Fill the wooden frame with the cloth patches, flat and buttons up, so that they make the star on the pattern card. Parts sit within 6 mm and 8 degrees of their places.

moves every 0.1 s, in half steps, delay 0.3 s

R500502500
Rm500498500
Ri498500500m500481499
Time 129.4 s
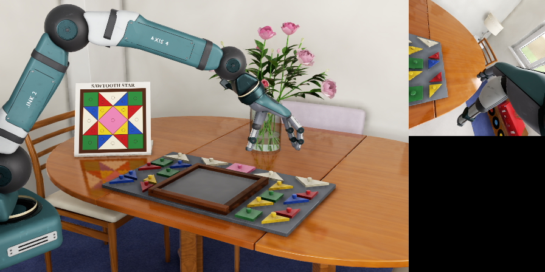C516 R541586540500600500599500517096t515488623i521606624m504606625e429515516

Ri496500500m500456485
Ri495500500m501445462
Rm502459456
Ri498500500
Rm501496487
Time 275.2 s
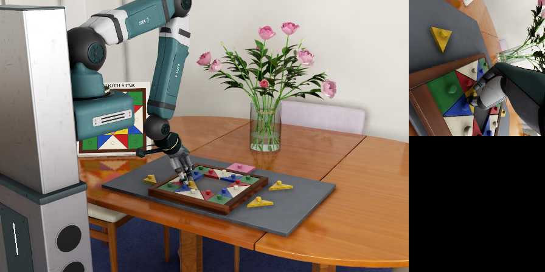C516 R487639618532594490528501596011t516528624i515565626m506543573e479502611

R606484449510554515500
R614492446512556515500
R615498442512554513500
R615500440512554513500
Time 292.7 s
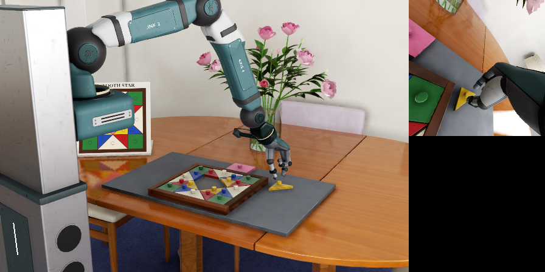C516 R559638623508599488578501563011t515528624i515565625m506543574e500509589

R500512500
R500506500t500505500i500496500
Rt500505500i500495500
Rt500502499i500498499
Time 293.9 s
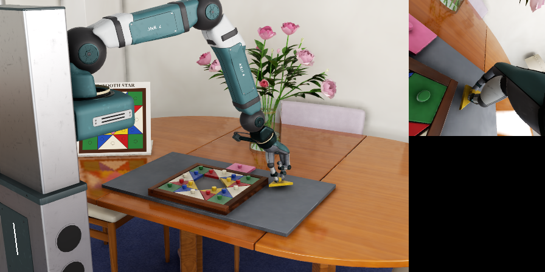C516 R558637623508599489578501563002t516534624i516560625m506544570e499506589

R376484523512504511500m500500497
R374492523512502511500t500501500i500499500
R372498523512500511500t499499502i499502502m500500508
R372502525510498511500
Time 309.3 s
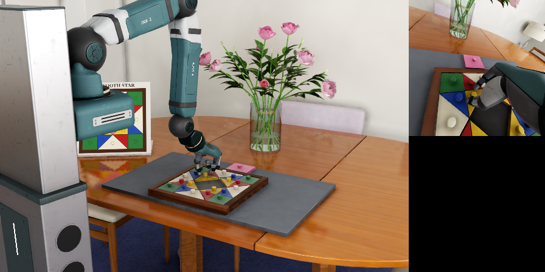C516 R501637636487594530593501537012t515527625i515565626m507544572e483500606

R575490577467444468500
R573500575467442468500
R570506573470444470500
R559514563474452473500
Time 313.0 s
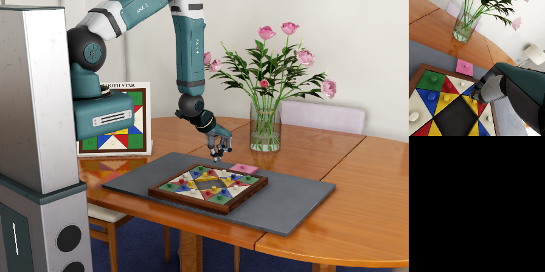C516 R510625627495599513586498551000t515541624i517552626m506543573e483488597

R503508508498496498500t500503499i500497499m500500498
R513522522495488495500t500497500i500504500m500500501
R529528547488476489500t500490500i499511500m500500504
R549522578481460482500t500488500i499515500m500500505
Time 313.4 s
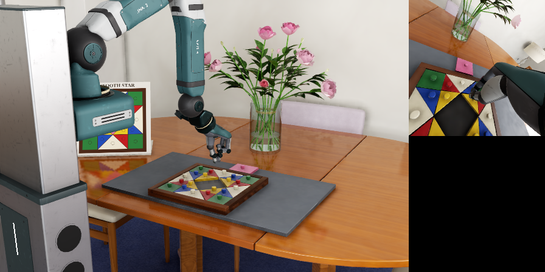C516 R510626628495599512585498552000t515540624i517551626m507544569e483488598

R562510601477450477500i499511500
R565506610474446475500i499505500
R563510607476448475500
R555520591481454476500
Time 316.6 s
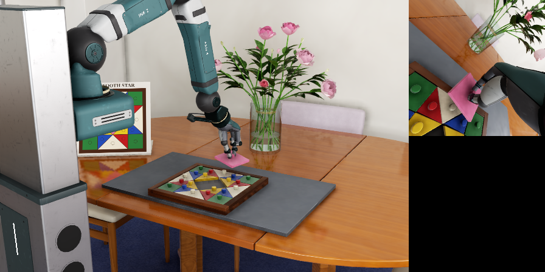C516 R520626641506600500569496572002t516534624i516559625m507544567e482491601

R454512415519542520500
R465524434514534514500
R479532461507520509500
R492530483503508504500
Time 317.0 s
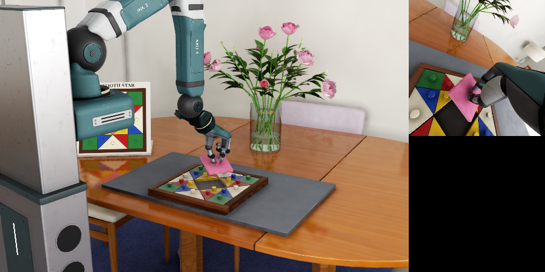C516 R508625623493598517590499544003t516534624i516559625m507545565e484488596

R499522496
R502514500
hold
R500504500
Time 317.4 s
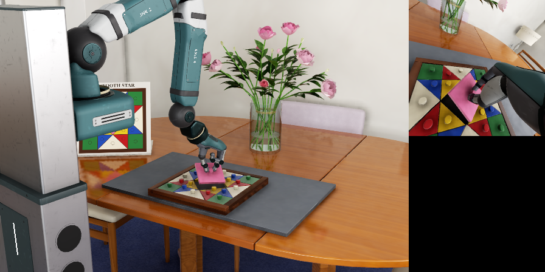C516 R504631618491597521594501535003t516534624i516559625m507545565e488493596

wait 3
R502504500504504499500
R502508500506508501500
R500516500
R500522500
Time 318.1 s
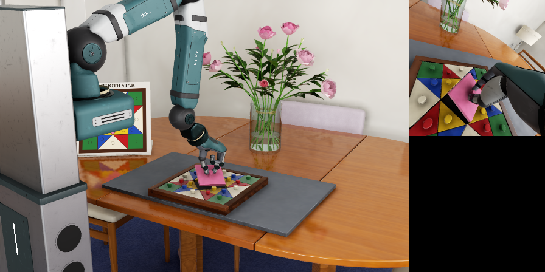C516 R505631618491597521594501535003t516534624i516559625m507545565e488494597

R499524504502500500500
R497522508502502502500
R497520510502502502500
R497520508502502502500
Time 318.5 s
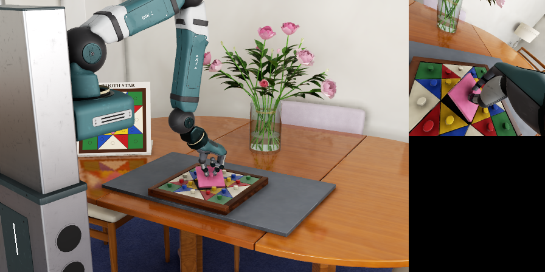C516 R505634618491597524595500532003t516534624i516559625m507545565e490499598

R497518505502502502500
R499516504502502502500
R498512502
hold
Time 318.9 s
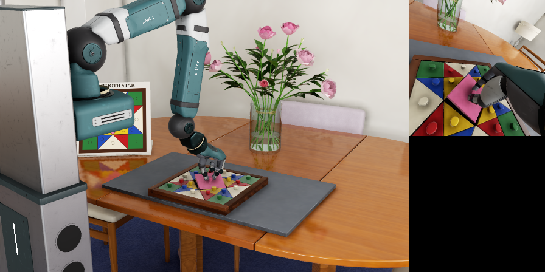C516 R504638620491596526595501531003t516534624i516559625m507545565e490502600

hold
hold
hold
Rt500503499i500497499
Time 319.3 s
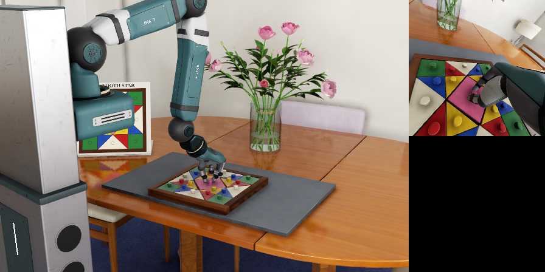C516 R504640620490596527595501531003t516534624i516559625m507545565e490504600

Rt501500500i500499500
R500500500t500498500i500502500
Rt500496500i500504500
Rt500496500i500504500
Ri499504500m500500501
R500498500m500500502
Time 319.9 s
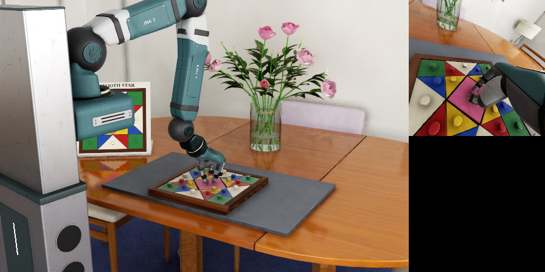C516 R504640620490596527595501531006t516532624i516560625m507545565e490503600

R500478500m500497505
R502452498t500495500i500506500m500498505
R509420491496502501500t500489500i500512500m500500503
R519400479492502501500m500500502
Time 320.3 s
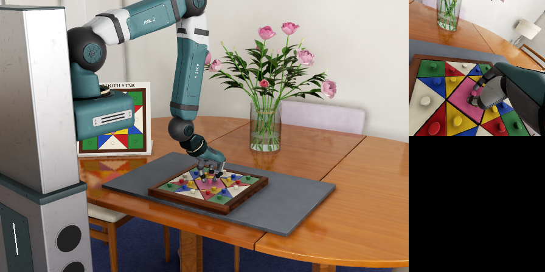C516 R504638620490596527595501530010t516529624i515564625m507544567e490501600

R535398459486504504500m499500502
R549412441481504507500m499500504
R554432436481504509500
R549450441483504508500
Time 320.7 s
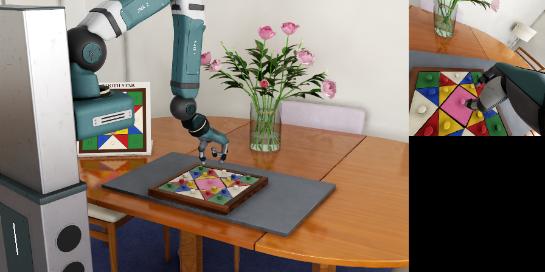C516 R508619616490597522596504529025t515519624i515576626m507543571e483481590

R537468457487502506500
R526480470491500505500
R514492484
hold
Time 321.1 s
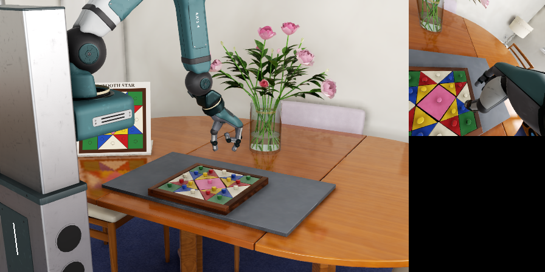C516 R517607604485598511596512525027t515518624i515577626m506543574e479469577

hold
hold
hold
hold
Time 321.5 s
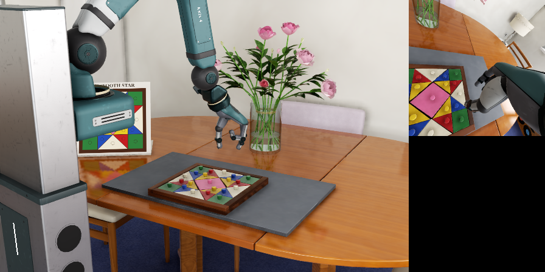C516 R518606602484598509596514525027t515518624i515577626m506543574e478467575

hold
hold
hold
hold
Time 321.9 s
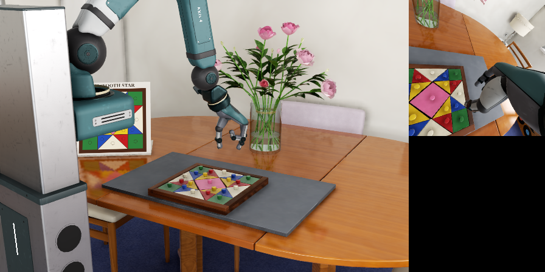C516 R518606602484598509596514525027t515518624i515577626m506543574e478467575

hold
hold
hold
hold
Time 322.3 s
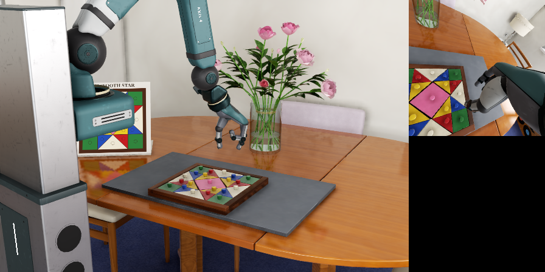C516 R518606602484598509596514525027t515518624i515577626m506543574e478467575

done
